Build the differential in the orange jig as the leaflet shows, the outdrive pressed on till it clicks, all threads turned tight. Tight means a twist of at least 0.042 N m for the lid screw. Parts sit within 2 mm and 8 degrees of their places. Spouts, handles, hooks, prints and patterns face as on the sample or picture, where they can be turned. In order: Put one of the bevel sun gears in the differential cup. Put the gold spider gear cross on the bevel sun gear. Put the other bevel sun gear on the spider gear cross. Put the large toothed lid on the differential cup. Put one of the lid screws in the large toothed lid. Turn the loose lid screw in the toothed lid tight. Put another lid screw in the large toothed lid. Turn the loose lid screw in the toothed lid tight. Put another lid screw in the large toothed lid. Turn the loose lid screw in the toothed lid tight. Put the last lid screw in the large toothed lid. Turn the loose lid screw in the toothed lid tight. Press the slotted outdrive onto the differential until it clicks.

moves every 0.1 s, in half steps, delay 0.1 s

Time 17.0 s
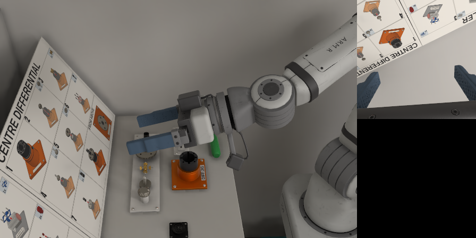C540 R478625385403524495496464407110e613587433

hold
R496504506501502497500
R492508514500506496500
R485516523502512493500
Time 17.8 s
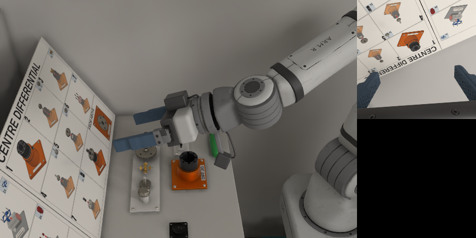C540 R472632395407536511477469408110e607585428

R483552550505526474460
R488554546504522471460
R492556542503520469460
R495558538501518470460
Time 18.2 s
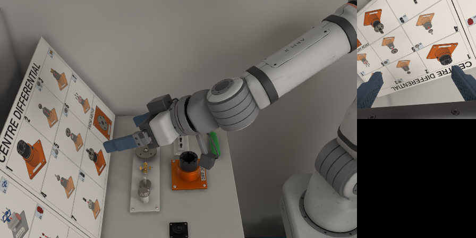C540 R469643405420553527457479412093e598584423

R500558532501518470464
R504558528499516468500
R509558522498512467500
R511556517495510465500
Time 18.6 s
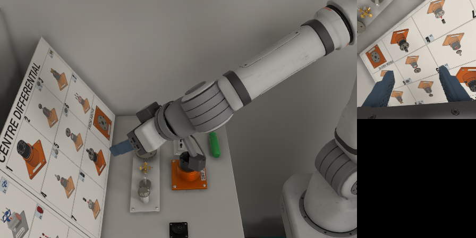C540 R470656411438570535443490418057e589584420

R511552511494508468500
R511550506494506472500
R510546505494504479500
R505554502497502486500
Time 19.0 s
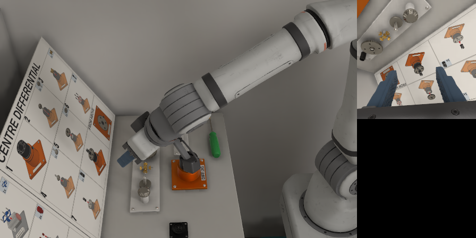C540 R472666413455582534439499421057e582585418

R503566501497502493500
R502572499499502496500
R503566501
R500548500
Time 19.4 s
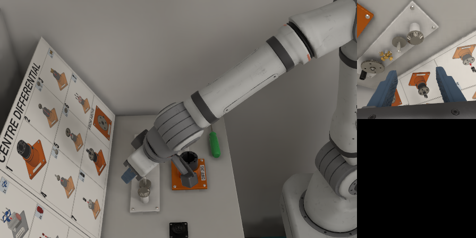C540 R472681413458585533438500422057e575586416

R500528500
R500512500
hold
R500500500
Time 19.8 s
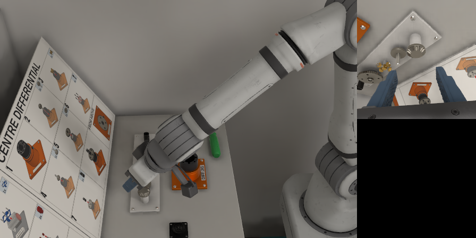C540 R472685413458585533438500422057e573586416

hold
R502500499500500500486
R505504496
R507510491
R510518488
R510526488
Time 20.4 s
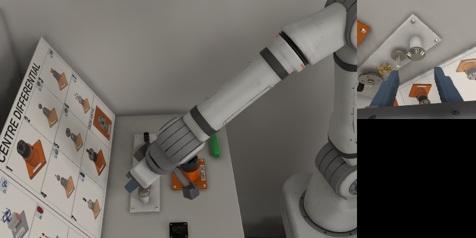C540 R474686411458584533438500422043e573586415

R506524493
R501520497
R500510500
hold
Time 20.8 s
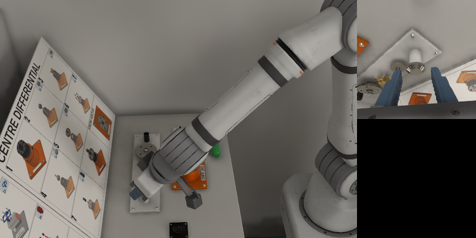C540 R475691410458585533438500422043e571587414

hold
R500500500500500500480
hold
hold
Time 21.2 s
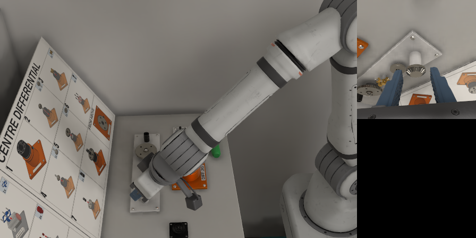C540 R475691410458585533438500422031e571587414

hold
hold
hold
R500500500500500500494
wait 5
R500490500
R500478500
R500460500
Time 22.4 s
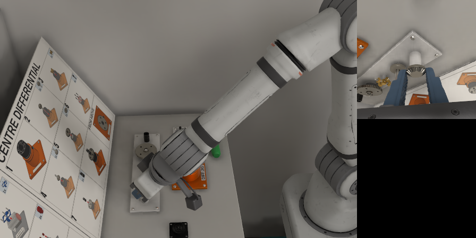C540 R475690410458585533438500422027e572587415

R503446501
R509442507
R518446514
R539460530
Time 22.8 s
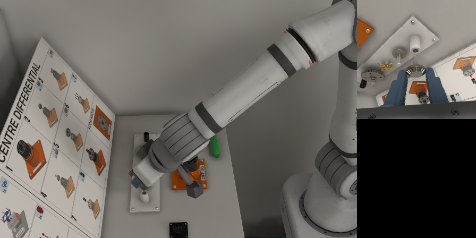C540 R476679411458585533438500422027e580585417

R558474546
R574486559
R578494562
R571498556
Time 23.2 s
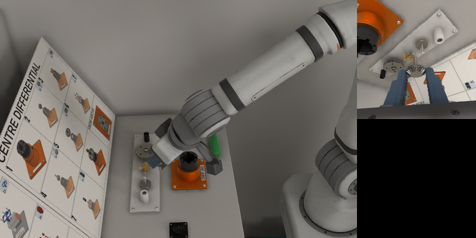C540 R488674421458584533438500422027e597584422

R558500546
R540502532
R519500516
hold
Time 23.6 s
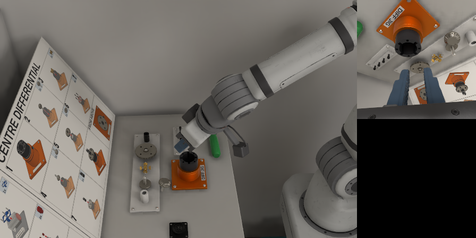C540 R499674430458584533438500422021e608585423

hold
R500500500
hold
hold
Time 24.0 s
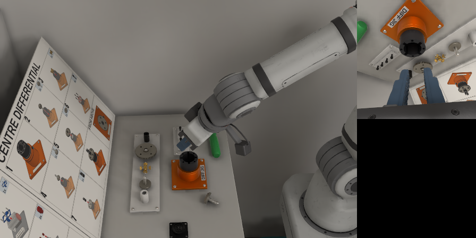C540 R499674430458585533438500422021e608585423

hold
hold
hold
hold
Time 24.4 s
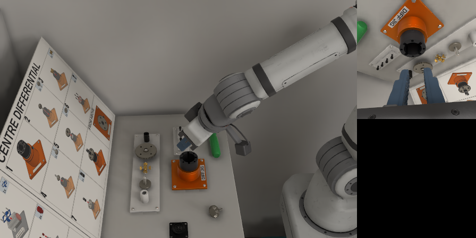C540 R499674430458585533438500422021e608585423

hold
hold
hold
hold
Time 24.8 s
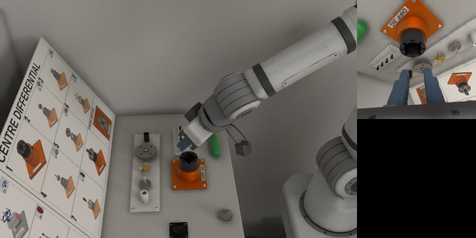C540 R499674430458585533438500422021e607585423

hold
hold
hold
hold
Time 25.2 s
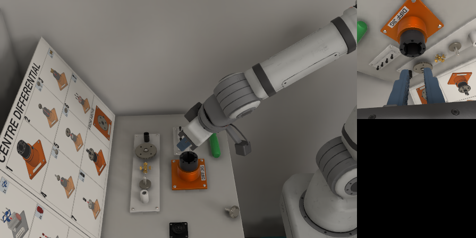C540 R499674430458585533438500422021e607585423

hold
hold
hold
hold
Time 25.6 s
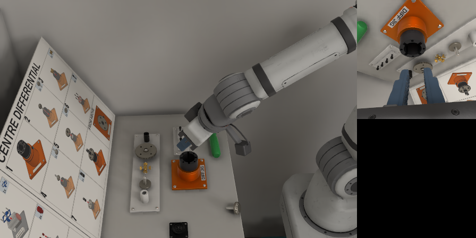C540 R499674430458585533438500422021e607585423

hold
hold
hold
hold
